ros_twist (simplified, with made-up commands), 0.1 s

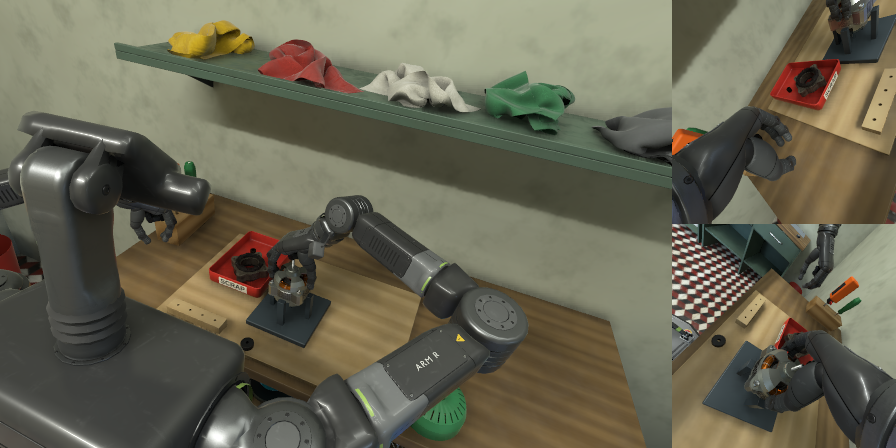R 452 -38 132, 1 -1 -100, 3 100 -1, 75, tips 15 3 125, 24 92 126, 6 93 125, -10 43 56, -22 42 51. L 430 316 124, 0 0 -100, -82 57 0, 22, tips 15 -28 124, 24 -65 125, 6 -65 125, -10 -40 66, -22 -39 60. Base. Camera -126 -300 711, 79 24 -56, 36 -93 11

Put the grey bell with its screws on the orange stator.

right_twist: {linear: {x: 0.003, y: 0.002, z: 0.014}, angular: {x: 0.00, y: 0.00, z: 0.00}}
right_gripper: {position: 0.060}
right_thumb: {thumb_x: 0.000, thumb_y: 0.000, thumb_z: 0.000}
right_index: {index_x: 0.000, index_y: 0.000, index_z: 0.000}
right_middle: {middle_x: 0.000, middle_y: 0.000, middle_z: 0.000}
right_ring: {ring_x: 0.000, ring_y: 0.000, ring_z: 0.000}
right_little: {little_x: 0.000, little_y: 0.000, little_z: 0.000}
left_twist: {linear: {x: 0.000, y: 0.000, z: 0.000}, angular: {x: 0.00, y: 0.00, z: 0.00}}
left_gripper: {position: 0.023}
left_thumb: {thumb_x: 0.000, thumb_y: 0.000, thumb_z: 0.000}
left_index: {index_x: 0.000, index_y: 0.000, index_z: 0.000}
left_middle: {middle_x: 0.000, middle_y: 0.000, middle_z: 0.000}
left_ring: {ring_x: 0.000, ring_y: 0.000, ring_z: 0.000}
left_little: {little_x: 0.000, little_y: 0.000, little_z: 0.000}
cmd_vel: {linear: {x: 0.000, y: 0.000}, angular: {z: 0.00}}
